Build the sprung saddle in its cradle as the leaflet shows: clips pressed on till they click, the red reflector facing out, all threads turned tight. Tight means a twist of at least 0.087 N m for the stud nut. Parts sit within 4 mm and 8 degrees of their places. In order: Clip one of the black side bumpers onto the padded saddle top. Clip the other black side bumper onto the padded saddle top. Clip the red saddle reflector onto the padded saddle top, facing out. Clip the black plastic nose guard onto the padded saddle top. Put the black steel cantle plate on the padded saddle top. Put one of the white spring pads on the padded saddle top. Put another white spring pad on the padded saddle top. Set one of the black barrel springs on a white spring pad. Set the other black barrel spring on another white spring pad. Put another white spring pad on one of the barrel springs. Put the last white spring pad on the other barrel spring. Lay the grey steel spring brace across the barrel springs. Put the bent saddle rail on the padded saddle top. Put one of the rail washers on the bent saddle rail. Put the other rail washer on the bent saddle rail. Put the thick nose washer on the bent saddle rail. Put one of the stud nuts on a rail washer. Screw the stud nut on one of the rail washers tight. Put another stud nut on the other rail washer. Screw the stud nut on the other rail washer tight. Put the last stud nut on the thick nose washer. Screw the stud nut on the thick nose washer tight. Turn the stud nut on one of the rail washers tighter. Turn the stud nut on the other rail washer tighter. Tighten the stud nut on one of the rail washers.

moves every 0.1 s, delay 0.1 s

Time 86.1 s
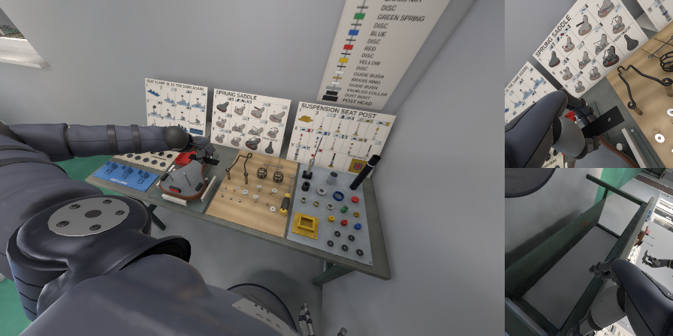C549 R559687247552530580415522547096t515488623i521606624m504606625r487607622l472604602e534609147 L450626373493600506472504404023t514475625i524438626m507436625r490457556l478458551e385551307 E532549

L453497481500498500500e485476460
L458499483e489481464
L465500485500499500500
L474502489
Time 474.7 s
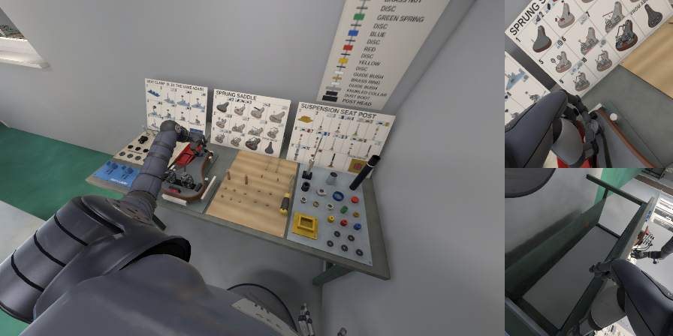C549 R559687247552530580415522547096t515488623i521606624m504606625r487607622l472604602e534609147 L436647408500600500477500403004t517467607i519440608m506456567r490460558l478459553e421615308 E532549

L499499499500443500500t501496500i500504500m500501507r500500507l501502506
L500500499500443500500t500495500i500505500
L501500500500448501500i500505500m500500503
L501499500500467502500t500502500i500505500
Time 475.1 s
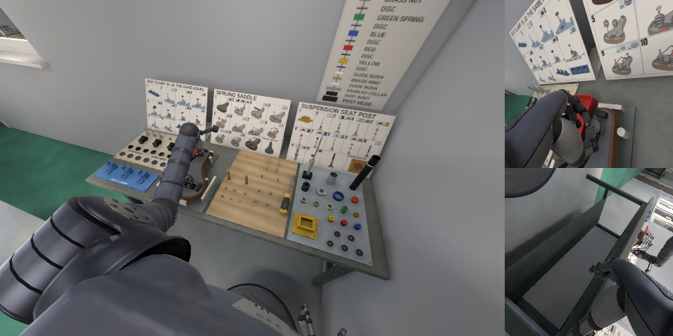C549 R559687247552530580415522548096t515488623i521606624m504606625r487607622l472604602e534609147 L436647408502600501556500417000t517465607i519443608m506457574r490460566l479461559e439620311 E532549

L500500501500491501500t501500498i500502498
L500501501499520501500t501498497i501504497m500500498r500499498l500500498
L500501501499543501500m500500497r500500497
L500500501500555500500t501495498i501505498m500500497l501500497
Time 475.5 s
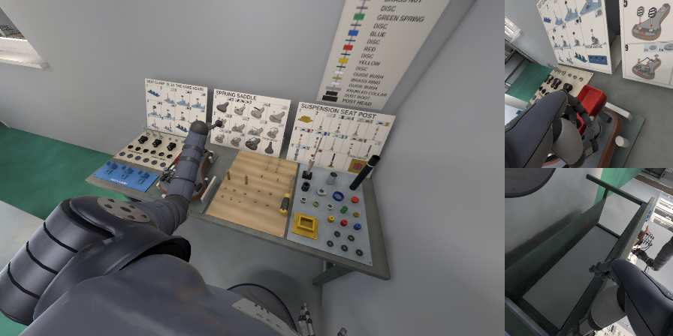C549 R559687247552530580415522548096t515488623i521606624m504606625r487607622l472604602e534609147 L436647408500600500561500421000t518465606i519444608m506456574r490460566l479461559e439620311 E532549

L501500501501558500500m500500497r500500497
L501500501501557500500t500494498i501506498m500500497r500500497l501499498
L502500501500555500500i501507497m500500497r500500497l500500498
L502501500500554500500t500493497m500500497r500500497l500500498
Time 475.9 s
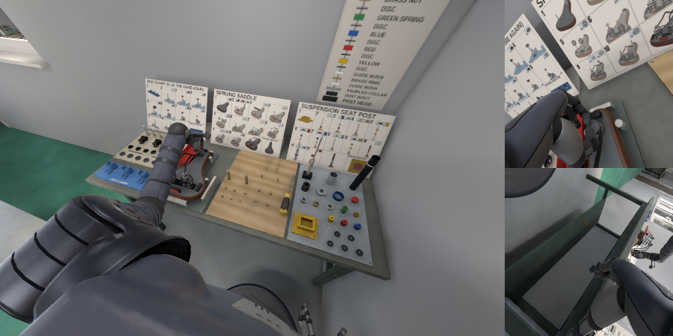C549 R559687247552530580415522547096t515488623i521606624m504606625r487607622l472604602e535609147 L437647409499600500474500403000t518465606i519444608m507456569r490460562l479460556e419612309 E532549

L502501500500553499500i501508496m500500497r500500497l500500498
L502501500500551499500t501492496m500500497l500499498
L502501500500548499500
L501501500500541500500t501495497i501505497
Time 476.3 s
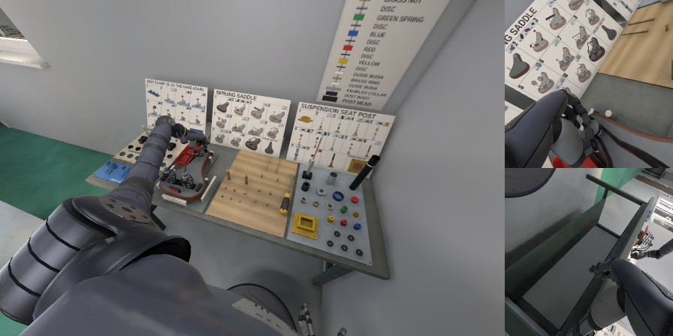C549 R559687247552530580415522548096t515488623i521606624m504606625r487607622l472604602e534609147 L437647409500600500415500448000t517465606i519444608m507456566r491460559l479460553e420599323 E532549

L501500499500524500500t500499499i500501499m500500501l500501501
L500500499500503500500t500501500i500499500r500500501
L499500500500480500500t500502500i500497500
L499499500500463500500t500503501i499497500e483532465
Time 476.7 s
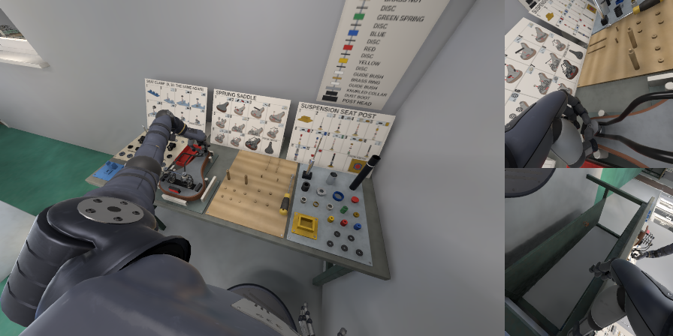C549 R559687247552530580415522548096t515488623i521606624m504606625r487607622l472604602e534609147 L437647409500600500405500469000t517466606i519444608m507456566r491460559l478460554e420597325 E532549

L500498499500453499500t500502500e491538460
L499498500501448499500t500499500i499497500m500500503r500500502l500500502e501537463
L498499500501446500500m500500505r500500503
L499500500500446500500t501499500i500498500m500500505r500500504e516527478
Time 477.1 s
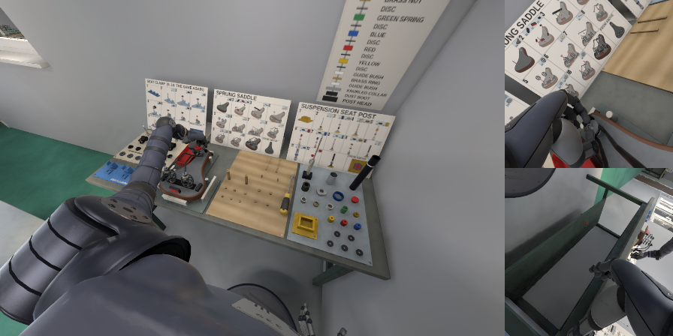C549 R559687247552530580415522547096t515488623i521606624m504606625r487607622l472604602e534609147 L437647409500600500447500415004t517467606i518440608m507456568r491460560l478461555e419612310 E532549

L499500499500445500500m500500505r499499503l500500502
L499500499500443500500m500500502r499499503
L500500500500443501500t500495500i500505500m500500503r500500503l501500504
L501501500500444501500
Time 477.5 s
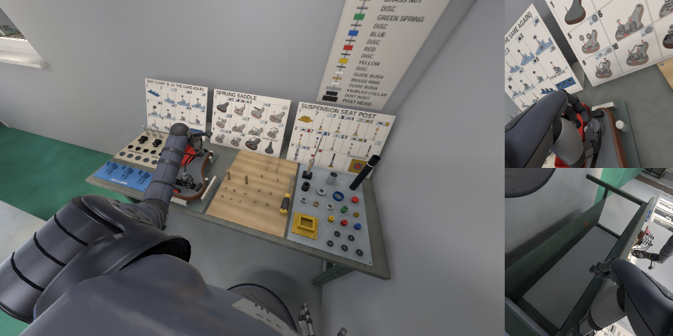C549 R559687247552530580415522548096t515488623i521606624m504606625r487607622l472604602e534609147 L436647408502600501527500404004t518467606i518439608m507457573r490459564l478461557e433620308 E532549

L501500500500455501500t500496500i501505500
L501500500499476501500t501502500i501505500
L501501501499502501500t501501499i500502499
L500501502499530501500t501498498i501503498m500500498r500500498l500500498
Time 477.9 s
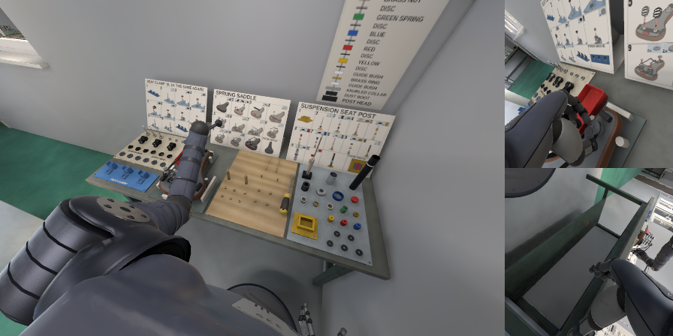C549 R559687247552530580415522548096t515488623i521606624m504606625r487607622l472604602e534609147 L436647408501600501570500429000t518465607i519444608m507457575r490460566l479461560e442620311 E532549

L500501501499549501500i500502498m500500497r500500497
L501501501500557501500t500496498i501504498l500500497
L502501501500559500500t500496498m500500497r500500497
L502501501500558500500t500496498i501505498m500500497r500500497l500500498
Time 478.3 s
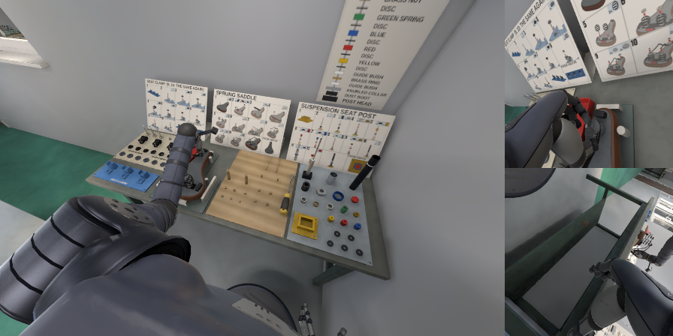C549 R559687247552530580415522548096t515488623i521606624m504606625r487607622l472604602e534609147 L436647409499600500507500400000t518465606i519444607m507456572r490460563l479460557e425617308 E532549

L502501500500557499500t501495498i501506498m500500497l500500498
L502501500500556499500i501506497m500500497r500499497l500500498e488472525
L502501500500555500500t501494497i501507497m500500497l500499498
L503501499500551500500t501493496m500500497r500499498l501499498
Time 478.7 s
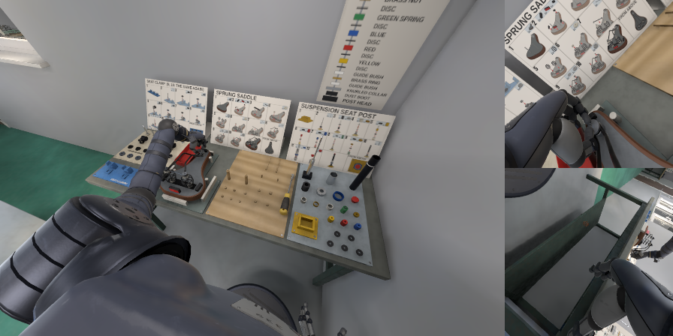C549 R559687247552530580415522547096t515488623i521606624m504606625r487607622l472604602e534609147 L437647409500600500431500427000t517465606i519444608m507456568r491460560l479460555e419605317 E532549

L502501499500546499500i501508496m500500497r499499498l501499498
L501501499500530499500m500500497r499499498l500499498
L501500499500512500500m500499498r499499498
hold
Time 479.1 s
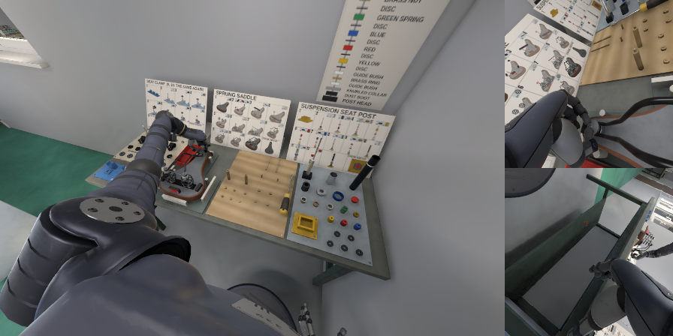C549 R559687247552530580415522548096t515488623i521606624m504606625r487607622l472604602e534609147 L437647409501600500404501472000t517465606i519445608m507456565r490459558l479459553e423594328 E532549

hold
L500501499500500500500t502492496m500499499r500499499l500500499
hold
hold
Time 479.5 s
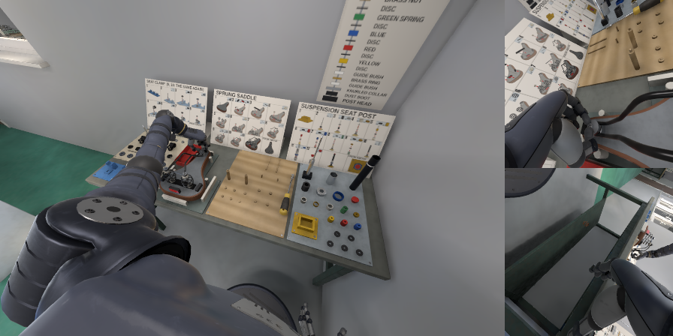C549 R559687247552530580415522548096t515488623i521606624m504606625r487607622l472604602e534609147 L437647409501600500403501475000t517465606i519445608m507455563r490458557l478459552e424594329 E532549

hold
hold
hold
hold
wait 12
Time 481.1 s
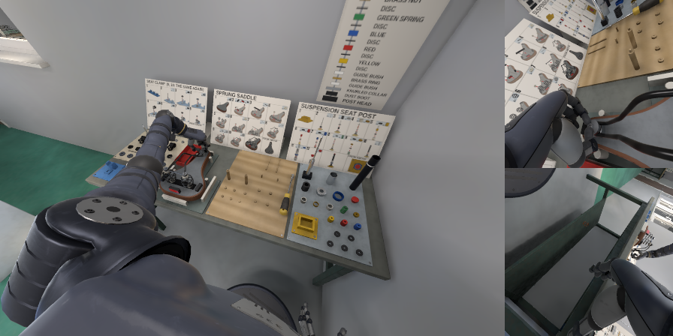C549 R559687247552530580415522548096t515488623i521606624m504606625r487607622l472604602e534609147 L437647409501600500403501475001t517465606i519445608m507455563r490457556l478459551e424594329 E532549

hold
hold
L500500500500500500500
hold
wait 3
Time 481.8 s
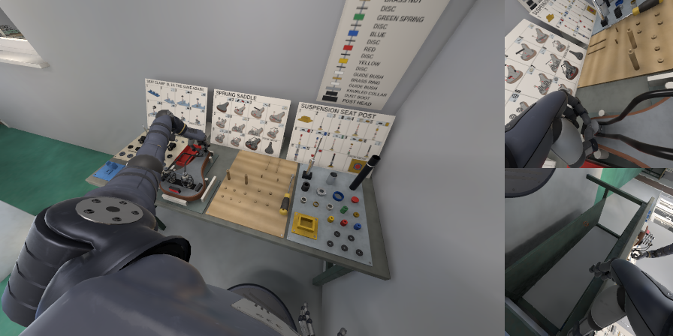C549 R559687247552530580415522548096t515488623i521606624m504606625r487607622l472604602e534609147 L437647409501600500403501475001t517465606i519445608m507455563r490457556l478459551e424593330 E532549

L500500499t501496498i501503498
L500501499500498501500t500501500i500499500
L500501499500483501500t500502500i500498500
L499500499500467500500t500504500i499497500
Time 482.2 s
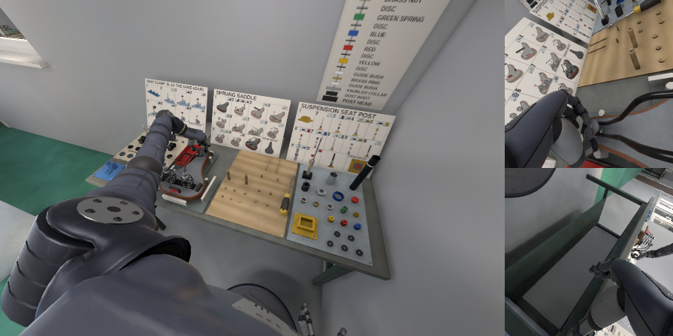C549 R559687247552530580415522547096t515488623i521606624m504606625r487607622l472604602e534609147 L437648409499600500406500466001t517466606i519444608m507455563r490457556l478459551e422597326 E532549

L499499499500457499500t500503500
L499498500501450499500t500501500i499496500m500501502r500501502l500500501e498536463
L499499500501446500500t500498500m500502506
L498499499500444500500i500498500m500502507r500502506l501502505e517531475
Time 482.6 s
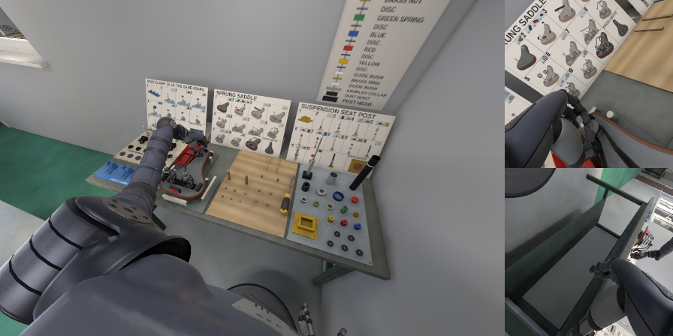C549 R559688247552530580415522547096t515488623i521606624m504606625r487607622l472604602e534609147 L437648409500600500451500413005t517468606i518440608m507456565r490458558l478459552e420611311 E532549

L499499499500443500500m500501507r500500504l501501503
L499500499500442500500m499500505r500501503l501503504
L500501500500443500500t500496500i500505500m499499505r500501505l501501505
L501501500500444501500
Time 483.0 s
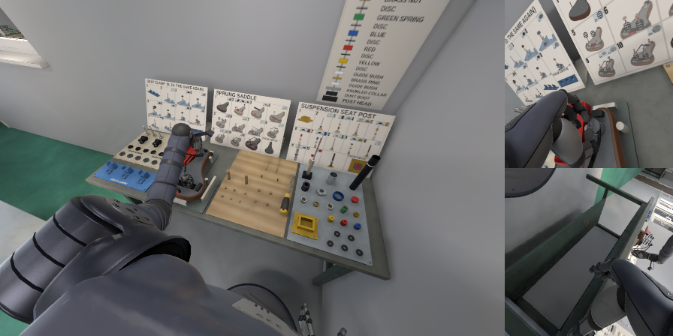C549 R559687247552530580415522548096t515488623i521606624m504606625r487607622l472604602e534609147 L436647408502600501532500405003t517466606i518440608m506457573r490460563l479462557e433620308 E532549

L501500499499451501500
L501500500499471501500t501502500i501505500
L500500501499496501500i501505500
L500501501499525501500t501501499i500501499
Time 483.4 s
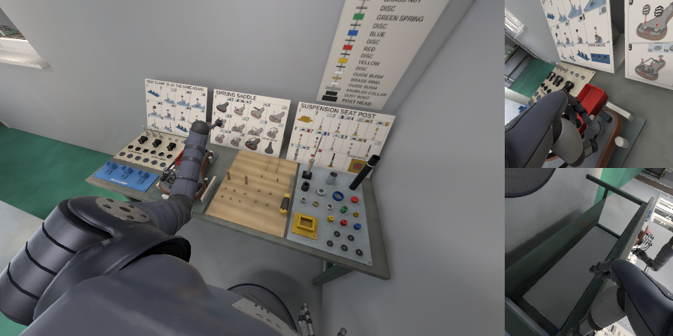C549 R559687247552530580415522547096t515488623i521606624m504606625r487607622l472604602e534609147 L436647408501600501569500428000t517466606i519445608m506456574r490460566l479461560e443620312 E532549

L500501501500547501500t500497498i500503497m500500498r500499499l500500498
L501501500500556500500m500500497r500500497
L502500501500558500500t501496499l500500497
L502501501500558500500i501505498m500500497r500500497l501500497
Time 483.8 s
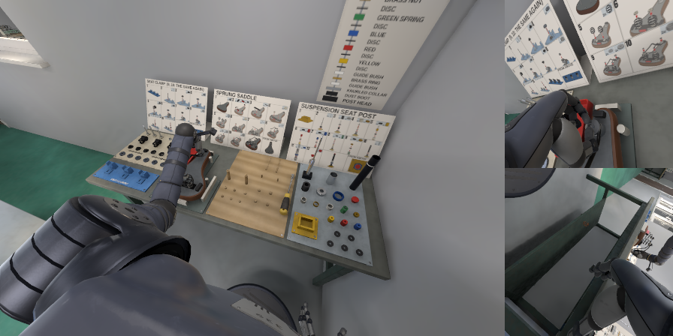C549 R559687247552530580415522548096t515488623i521606624m504606625r487607622l472604602e534609147 L436647409500600500501500400000t517465606i519444608m506456572r490460564l479461558e427618308 E532549

L503501500500557500500t501495498i501506497m500500497r500500497
L503501500500556500500m500500497r500500497l501499498
L503501500500556499500t501494498i502507497m500500497r500500497l500499498e498470532
L502501499500552499500t501493497m500500497l500499498
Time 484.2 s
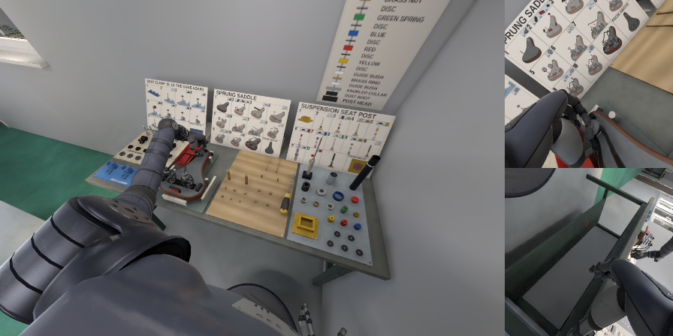C549 R559687247552530580415522547096t515488623i521606624m504606625r487607622l472604602e535609147 L437648409499600500427499432000t517465606i519444607m506456568r490460560l479460555e419606317 E532549

L502501499500547499500t502493497i501507497r500500498
L502500499500534500500t501497498i499503498m500500499r500500499
L501500499500517500500t501500500i499499500m500500502r500500501l500500501
L500501499500494500500t500502500i500498500
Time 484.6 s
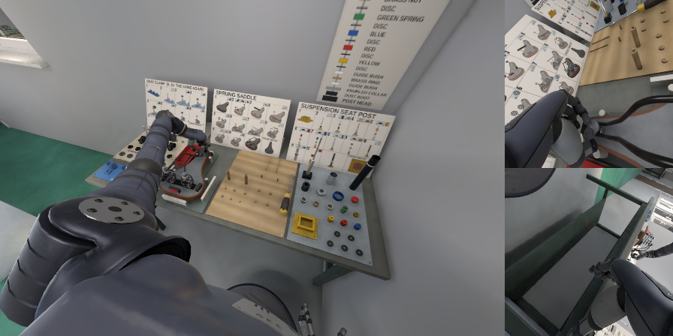C549 R559687247552530580415522548096t515488623i521606624m504606625r487607622l472604602e534609147 L437647409500600500403500475000t516465606i519445607m506456567r490460559l479460554e424594329 E532549

L499500500500473500500t500503500i500497500
L499499500500460500500
L498498500501453500500t500501500i499497500m500500501r500500501l501500501e488533461
L499499499501449500500t501499500m500500502r500500502l500500502
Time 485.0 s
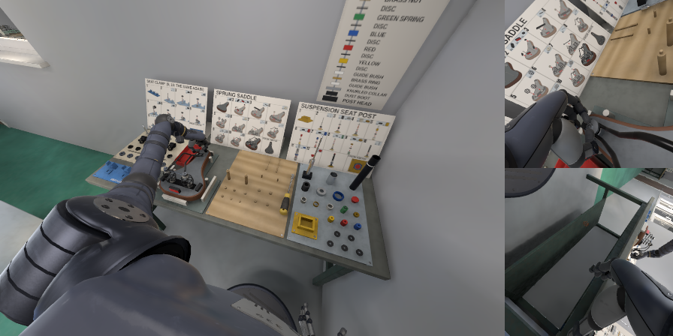C549 R559687247552530580415522548096t515488623i521606624m504606625r487607622l472604602e535609147 L437647409500600500422499437004t517468606i519442607m506456569r490460560l478460555e419602320 E532549

L499499499500447499500m500500502
L499499500500447499500i500499500m500500502r500500502e516524481
L499500500500445500500m500500502r500500502l500500502
L500501499500443501500i500501500m500500504r500500504l501501503
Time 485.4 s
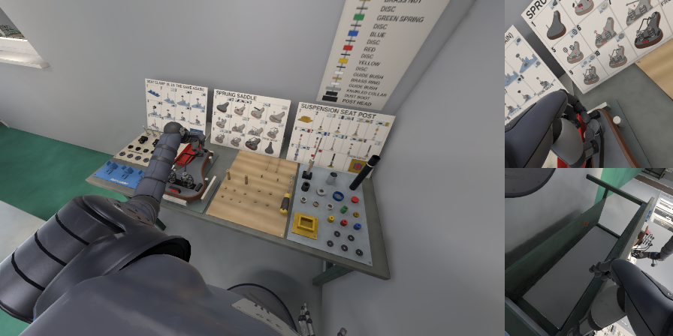C549 R559687247552530580415522548096t515488623i521606624m504606625r487607622l472604602e534609147 L436648408501600500499500400004t517467606i518440608m506456571r490460563l478460557e424616307 E532549

L500500499500443501500t500495500i500505500
L500500499500445501500m500500502
L501500500500459501500i501505500
L501500501500480501500t500502500i500505500
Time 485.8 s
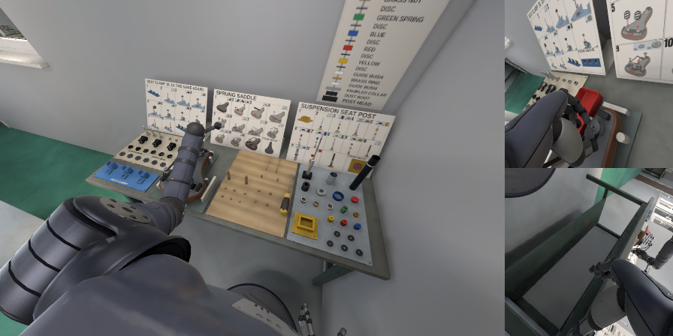C549 R559687247552530580415522548096t515488623i521606624m504606625r487607622l472604602e534609147 L436648408501600501564500423000t517464607i518443608m506456574r490460566l479461559e437620310 E532549

L500501501499508501500t501501499i500502499
L500502501499535501500t501498498i500503498m500500498r500499498l500500498
L500502501499552501500i501502498m500500497r500500497
L501501501499557501500t500496498i500504498m500500497l500500497
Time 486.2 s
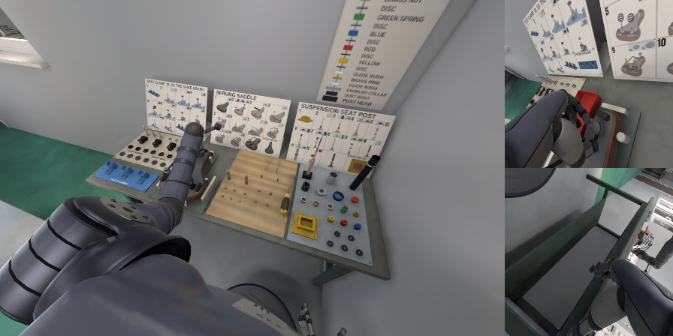C549 R559687247552530580415522548096t515488623i521606624m504606625r487607622l472604602e534609147 L436648408500600501544501410000t518466606i519444608m506456573r490460565l479461559e437620309 E532549

L502501501500557500500t500496498i501504498m500500497r500500497
L502501501500556500500t500495498i501505498m500500497r500500497l500499498
L502501500500555500500t501495498i501506498m500500497l500499498
L502501500500554499500t502494497i501506497m500500497r500500497l501499498e491474524
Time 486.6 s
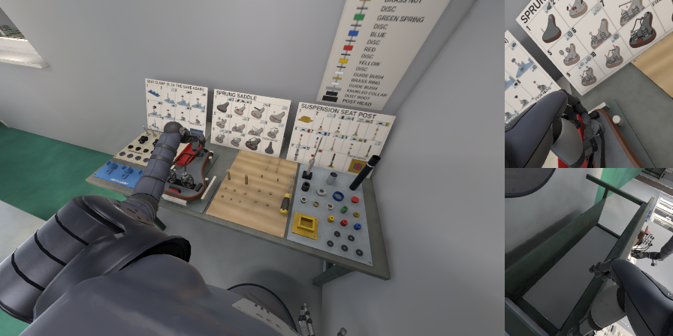C549 R559687247552530580415522547096t515488623i521606624m504606625r487607622l472604602e535609147 L437648409499600500464500407000t517465606i519444607m506456569r490460562l479460556e420613309 E532549

L502501500500553499500i501507497m500500497l500499498
L502501499500550499500
L502501499500545500500t502492496m500500497r500499498l500499498
L501501499500530500500
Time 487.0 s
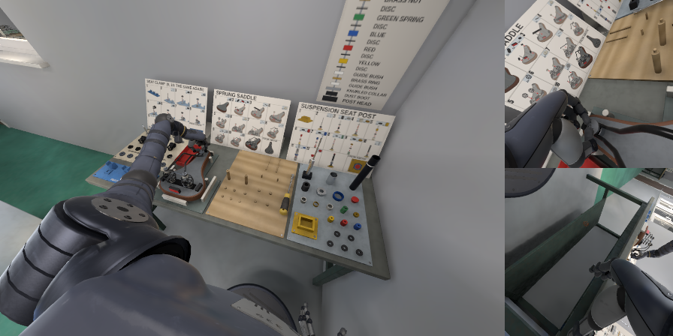C549 R559687247552530580415522548096t515488623i521606624m504606625r487607622l472604602e534609147 L437648409500600500410500457000t517465606i519445608m506456566r491460559l478459553e419601322 E532549

L501500499500513500500
Lm500499498r499499498l500499498
hold
L500501499500499500500
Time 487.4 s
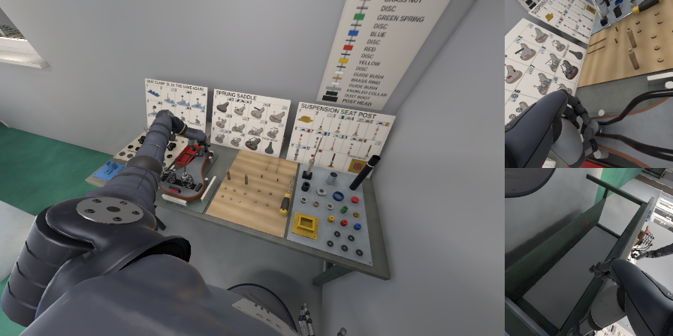C549 R559687247552530580415522548096t515488623i521606624m504606625r487607622l472604602e534609147 L437648409500600500403500475000t517465606i519445608m507456563r490459557l478458551e424593329 E532549

Lt502492496i501507496r500498499
hold
hold
hold
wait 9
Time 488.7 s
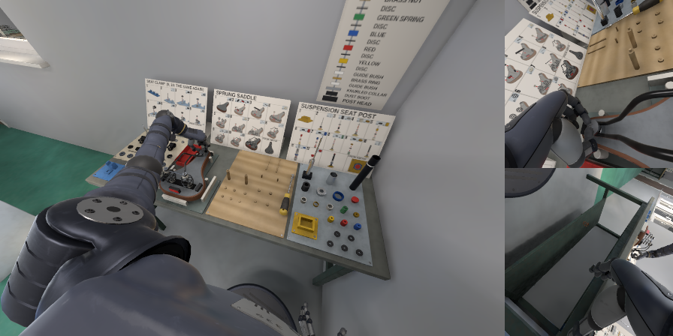C549 R559687247552530580415522547096t515488623i521606624m504606625r487607622l472604602e534609147 L437648409500600501403501475000t517465606i519445608m507455563r490457556l478458551e423594329 E532549

hold
hold
hold
hold
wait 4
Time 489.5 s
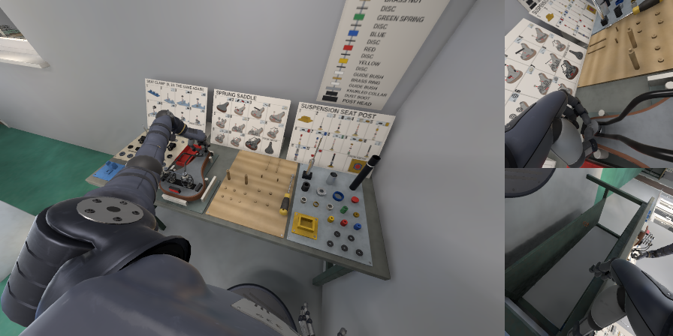C549 R559687247552530580415522548096t515488623i521606624m504606625r487607622l472604602e534609147 L437648409500600501403501475000t517465606i519445608m507455563r490457556l478458551e423594329 E532549

L500500500500500500500
hold
hold
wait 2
L500500499t502495498i501504498
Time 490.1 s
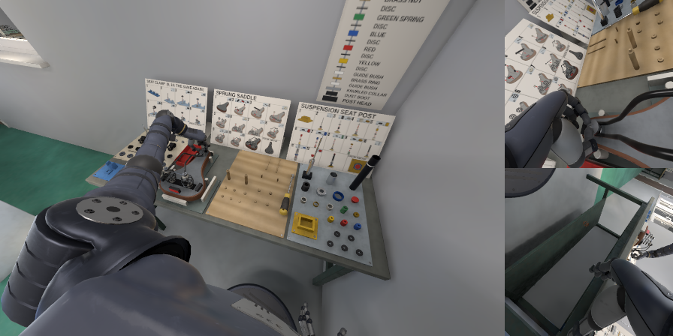C549 R559687247552530580415522548096t515488623i521606624m504606625r487607622l472604602e534609147 L437648409501600500403501475000t517465606i519445608m507455563r490457556l478458551e424593329 E532549

L500501499500498500500t500499500i500501500
L500501499500483500500t500502500i500499500
L499500499500467500500t500503500i500497500
L499500499500457500500t500503500e484534461
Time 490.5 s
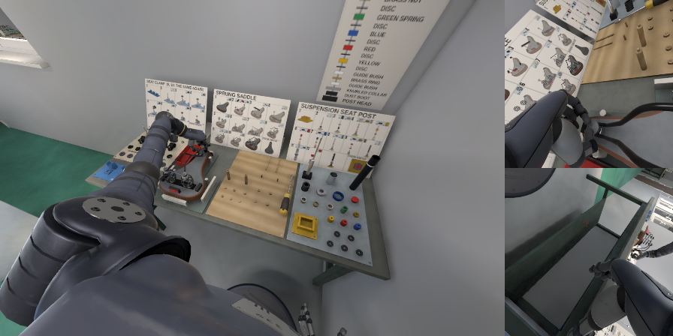C549 R559687247552530580415522547096t515488623i521606624m504606625r487607622l472604602e534609147 L437648409500600500412500453002t517467606i519444608m507455563r490457556l478458551e419600322 E532549

L499499500500450500500t500501500e497536463
L499499499500446500500t500499500i499497500m500501503r500502502l500501502
L499498499501445500500m500501506r500501504l500501503e514528475
L499499499501446500500t501499500r500501503l500501503
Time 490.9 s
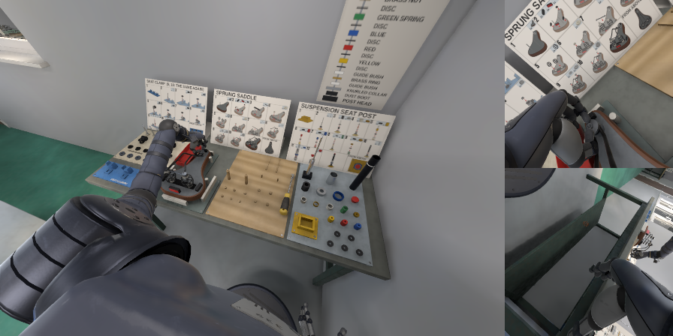C549 R559687247552530580415522547096t515488623i521606624m504606625r487607622l472604602e534609147 L436647408500600500460500408004t516467606i518441608m507456564r490458557l478458551e418610311 E532549

L499501499500444500500m500500506r500501506l501502505
L500501500500443500500t501495500i501505500m500500507r500502507l501502506
L501500500500444501500
L501500499500450501500
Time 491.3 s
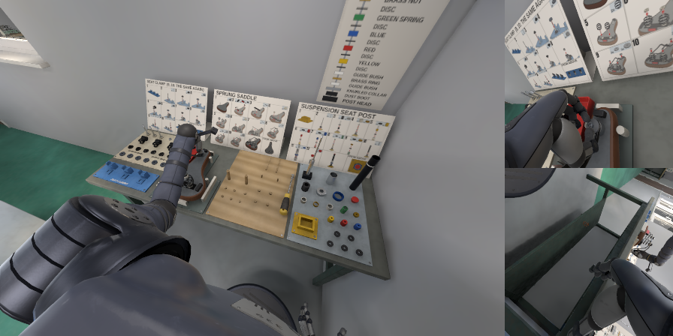C549 R559688247552530580415522548096t515488623i521606624m504606625r487607622l472604602e534609147 L436648408502600501540500408001t517465606i518442608m507456572r490460564l479461558e432620307 E532549

L501500499500469501500t501502500i500501500l500500501
L501501501499493501500t501499498i500503498m500500499
L500501501499522501500t501498498m500500497r500499498l500500498
L500501501499545501500i501504498r500500497
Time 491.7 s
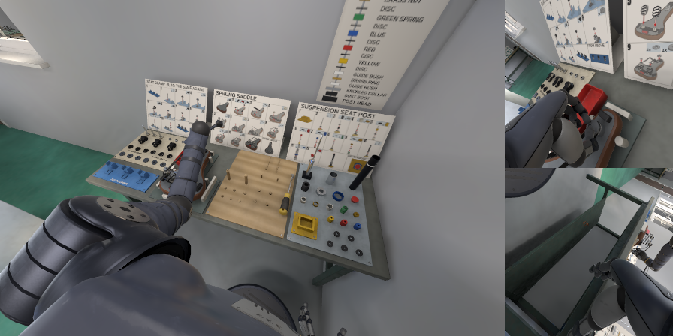C549 R559688247552530580415522548096t515488623i521606624m504606625r487607622l472604602e534609147 L436648408501600501566500425000t518465606i519444608m507456574r490460566l479461559e442620311 E532549

L500501501500556501500t500496498m500500497l501500497
L501501501500558500500t500496498i501505498m500500497r500500497l501499497
L502501501500557500500t500495498m500500497r500500497
L502501500500555500500t501494497i501506497m500500497l500499498
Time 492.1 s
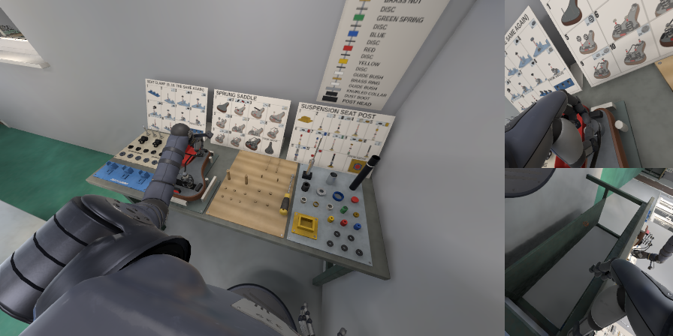C549 R559688247552530580415522547096t515488623i521606624m504606625r487607622l472604602e534609147 L437648409500600500493500400000t517465606i519444607m507456570r490460562l479460556e426617307 E532549

L502501500500555500500m500500497r500500497l500500498e483475520
L502501500500555499500t501493497i501507497m500500497l500500498
L502501500500552499500m500500497r500499497l500499498
L502501499500548500500m500500497l500499498
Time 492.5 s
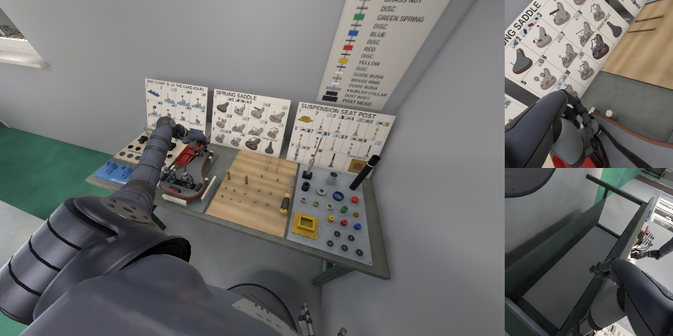C549 R559687247552530580415522548096t515488623i521606624m504606625r487607622l472604602e534609147 L437648409500600500423500436000t517465606i519444607m507456566r490460559l479460553e418606316 E532549

L502501499500538500500t501496498i501504498m500500499r500500499l500500499
L502500499500521499500t500499500i501500500m500500502r500501501l500501501
L501501499500499500500t500501500i500498500
L499500500500475500500t500502500i499496500
